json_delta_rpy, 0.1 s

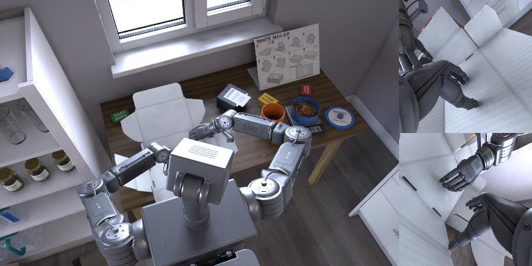R 544 -164 75, 36 3 -93, 2 100 4, 81, tips 13 -11 103, 18 89 104, 4 90 105, -10 90 102, -24 88 86. L 462 -57 16, 1 -3 -100, -8 100 -3, 45, tips 12 -4 105, 18 -61 106, 3 -62 106, -10 -60 102, -23 -62 92. Base. Camera -223 55 1261, 55 -15 -82, -31 -95 -3

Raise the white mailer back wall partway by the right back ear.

{"left": {"position": {"x": -0.6, "y": 1.8, "z": -3.5}, "grip": 0.51, "thumb": {"thumb_x": -0.2, "thumb_y": -2.7, "thumb_z": 0.1}}}
